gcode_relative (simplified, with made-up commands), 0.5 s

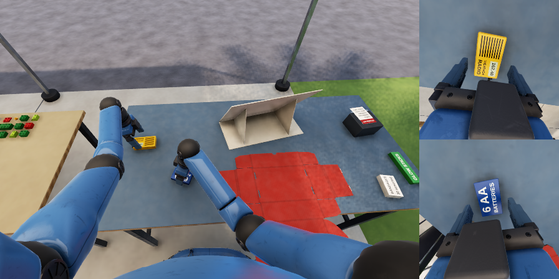R 468 114 828, 7 19 -98, 95 -32 1, 81. L 653 346 839, 1 -21 -98, -100 -10 1, 93. Base. Head 0 54. Camera 103 0 1585, 59 0 -81, 0 -100 0

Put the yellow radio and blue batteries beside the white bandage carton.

T1 G91 G1 X2.9 Y9.0 Z-26.0 A0.0 B0.0 C0.0 S80.9
T2 G91 G1 X1.9 Y-12.0 Z-32.8
